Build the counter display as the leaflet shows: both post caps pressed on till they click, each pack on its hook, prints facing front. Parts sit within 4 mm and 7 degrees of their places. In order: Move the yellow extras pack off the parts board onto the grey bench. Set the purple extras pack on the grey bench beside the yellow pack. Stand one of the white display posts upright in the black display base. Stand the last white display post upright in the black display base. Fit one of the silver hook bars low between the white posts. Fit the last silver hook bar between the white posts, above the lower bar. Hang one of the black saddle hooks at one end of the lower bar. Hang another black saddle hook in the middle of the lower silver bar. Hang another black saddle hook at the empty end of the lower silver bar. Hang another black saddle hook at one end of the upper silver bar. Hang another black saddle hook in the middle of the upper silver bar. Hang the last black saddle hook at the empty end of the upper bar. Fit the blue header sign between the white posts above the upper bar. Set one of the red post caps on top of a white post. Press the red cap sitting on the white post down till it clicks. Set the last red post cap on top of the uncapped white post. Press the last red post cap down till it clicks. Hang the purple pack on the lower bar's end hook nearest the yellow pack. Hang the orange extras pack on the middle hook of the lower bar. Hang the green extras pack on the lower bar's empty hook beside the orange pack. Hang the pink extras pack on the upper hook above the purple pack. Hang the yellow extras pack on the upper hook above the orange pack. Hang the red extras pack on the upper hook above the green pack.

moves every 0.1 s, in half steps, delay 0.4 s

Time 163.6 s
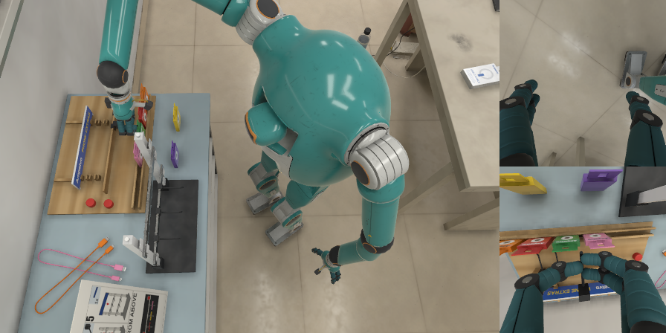C566 R420743389494599491503491400000t500492629i512506630m488506630e440650458 L592892308500600500446500584126t500575645i512426647m488426647e600759308

R592466458e506464452
R582466443500500500500
R572468427
R560466418
R553468412e513470406
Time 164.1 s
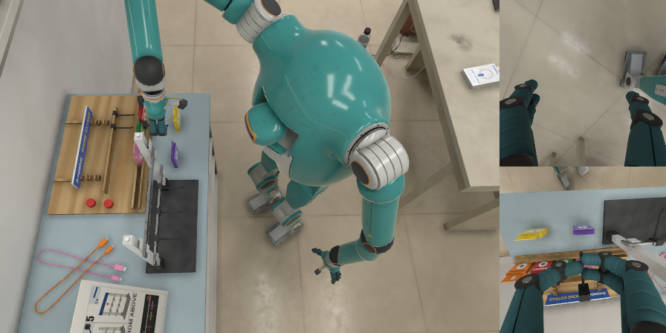C566 R446732381493599491503491400000t500492629i512506630m488506630e443640453 L592892308500600500446500584126t500575645i512426647m488426647e599759308

R544470407e518476405
R537470403e519486408
R528472400e520494410
R516476398499498502500e521500416
R501480398e520510418
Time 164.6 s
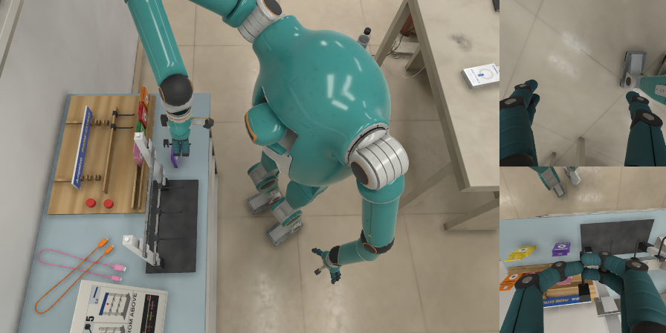C566 R463724359493599491503491400000t500492629i512506630m488506630e446632428 L592892308500600500446500584126t500575645i512426647m488426647e600759308

R490484395e520520420
R481486396i500485489m500485489e519528422
R478486398e523530423
R475488403e524534426
R469486407e527538431
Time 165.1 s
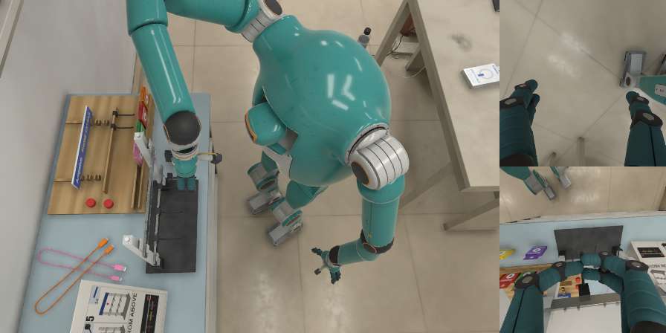C566 R466717331493599492504492400000t500492629i512506630m488506630e452634404 L592892308500600500446500584126t500575645i512426647m488426647e599759308

R462494432e519536451
R459504469498500499500
R466510494499500498500
R483504501
hold
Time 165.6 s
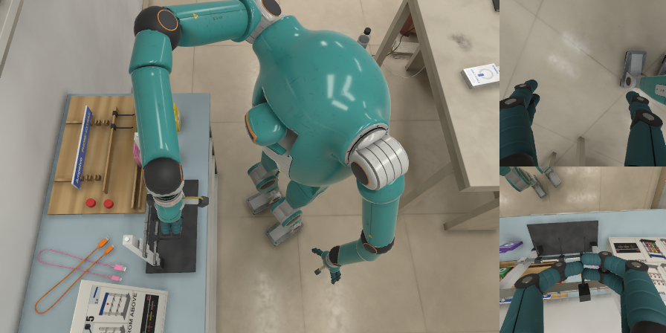C566 R458714306493599492504492400000t500492629i512506630m488506630e458644385 L592892308500600500446500584126t500575645i512426647m488426647e600759308

hold
hold
hold
hold
R502500499498500501500
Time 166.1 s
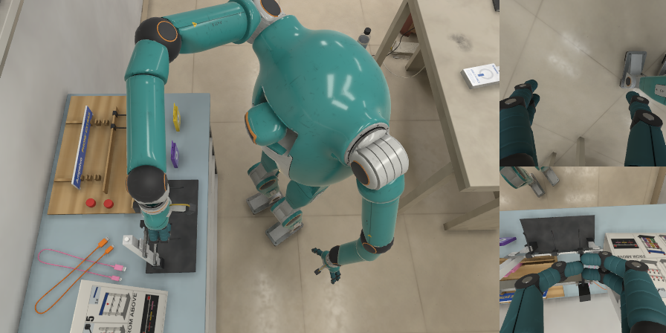C566 R454716305494599491504491400000t500492629i512506630m488506630e457646384 L592892308500600500446500584126t500575645i512426647m488426647e600759308

R505502497
R505502497498502501500
R505504497
R502506499498500499500
R500508500
R500508500
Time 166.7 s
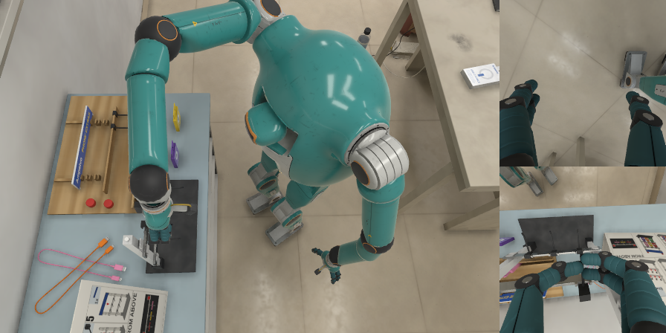C566 R455716305493599490503490401000t500492629i512506630m488506630e457646385 L592892308500600500446500584126t500575645i512426647m488426647e600759308

R500510500
R500510500501500498500
R500510500
R500500500500500500500
hold
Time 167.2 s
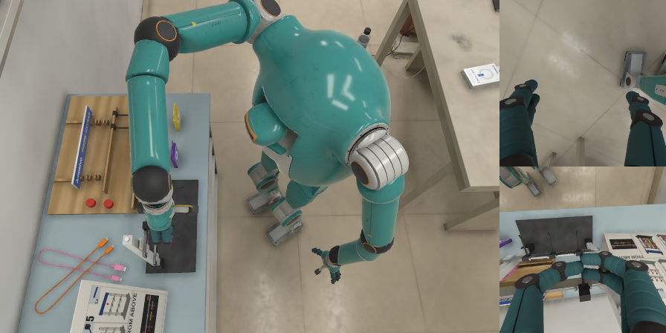C566 R455718304493599489503489401000t500492629i512506630m488506630e456647385 L592892308500600500446500584126t500575645i512426647m488426647e600759308

hold
R500500500
hold
hold
hold
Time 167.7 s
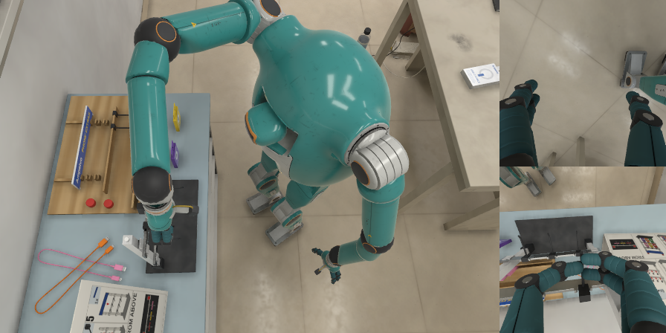C566 R455718304493599489503489401000t500492629i512506630m488506630e456647385 L592892308500600500446500584126t500575645i512426647m488426647e600759308

R500496500
R500492500501500498500
R500490500
R500494500
R500496500499498496500
R499500502500498494500
R498506501500498494500
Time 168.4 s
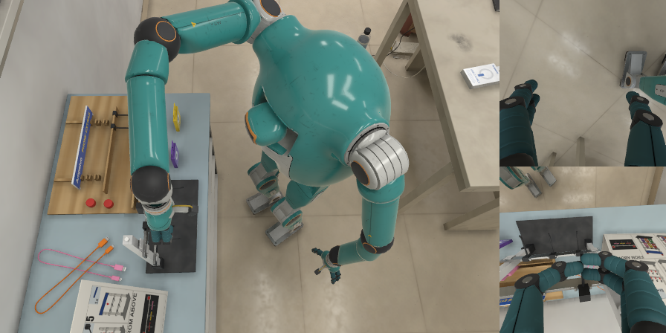C566 R455717304494599489503489401000t500492629i512506630m488506630e456647385 L592892308500600500446500584126t500575645i512426647m488426647e600759308

R500508500
R500510500
R500510500t500516488i500484488m500485490
R500512500
R500498500
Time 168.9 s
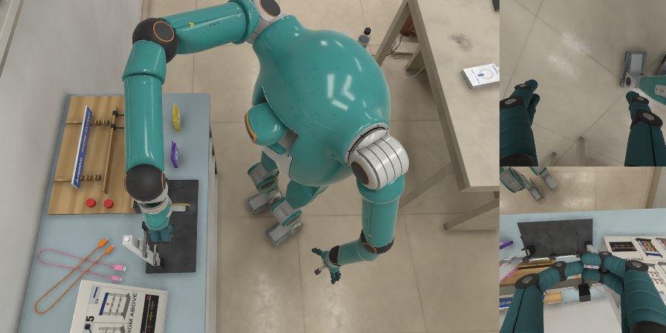C566 R455717305498599489504489401000t500492629i512506630m488506630e455648385 L592892308500600500446500584126t500575645i512426647m488426647e600759308

hold
hold
hold
hold
hold
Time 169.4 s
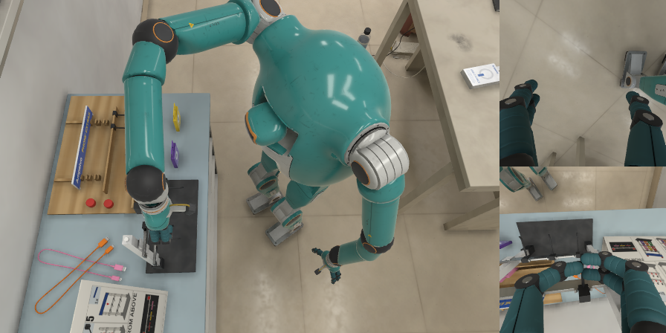C566 R455717304498599489504489401000t500492629i512506630m488506630e455648385 L592892308500600500447500584126t500575645i512426647m488426647e600759308

hold
R502498501
R502494501
R500492500
hold
R500498500502502501500
R500502500
R500506500
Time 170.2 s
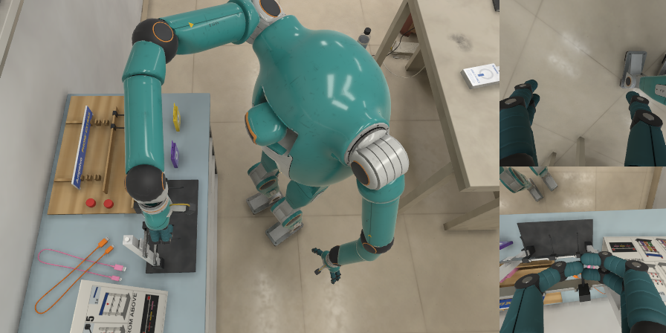C566 R455717305498599489504489401000t500492629i512506630m488506630e455648385 L592892308500600500446500584126t500575645i512426647m488426647e600759308

R498510499 L500500500
R498510499501500498500
R500510500
R501510498
R501510498
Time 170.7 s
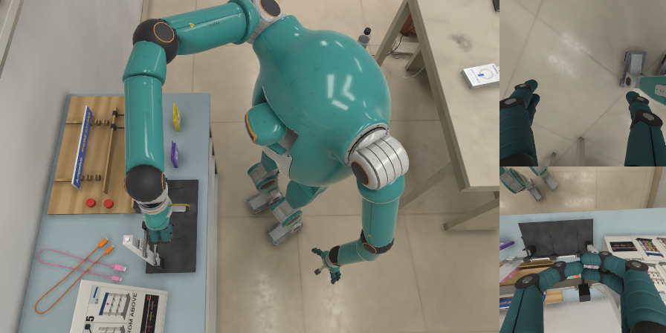C566 R455717305498599489503490401000t500492629i512506630m488506630e455648385 L592892308500600500446500584126t500575645i512426647m488426647e600759308

R500510500
R500510500
R500510500499500498500
R500508500
hold
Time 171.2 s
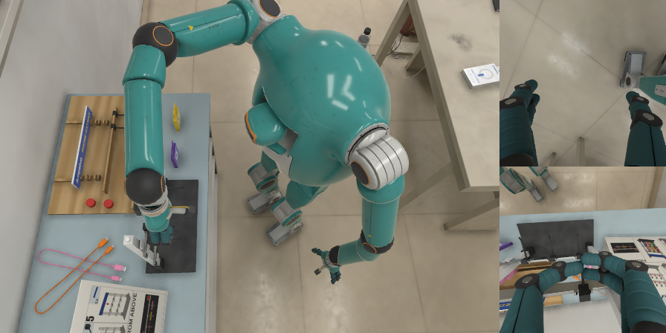C566 R455720304499599490503490401000t500492629i512506630m488506630e455650384 L592892308500600500446500584126t500575645i512426647m488426647e600759308

hold
Rt500514490i500486489m500487491
Rt500506497i500494496m500494497
Rt500499500i500501500m500501500
Rt500498500i500502500m500502500
Rt500497500i500503500m500503500
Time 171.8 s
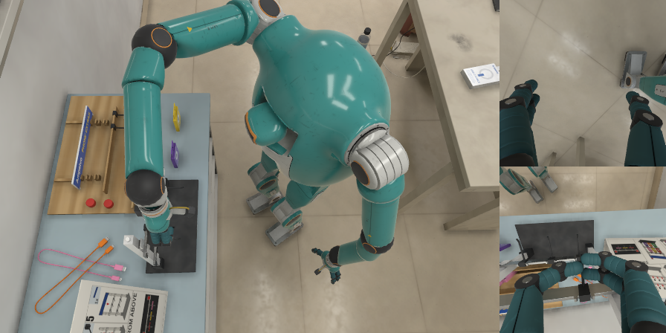C566 R455721304500599489503489401000t500492629i512506630m488506630e454651385 L592892308500600500446500584126t500575645i512426647m488426647e600759308

Rt500496500i500504500m500505500
Rt500494500i500508500m500508500
Rt500495500
hold
hold
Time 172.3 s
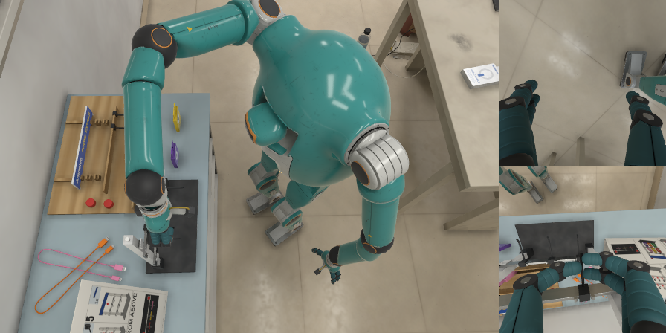C566 R455721304500599489503489401002t500489629i512508630m488508631e454651385 L592892308500600500446500584126t500575645i512426647m488426647e600759308

hold
hold
R504480499
R516464503
R542466513e512464510
R567486528e509458517
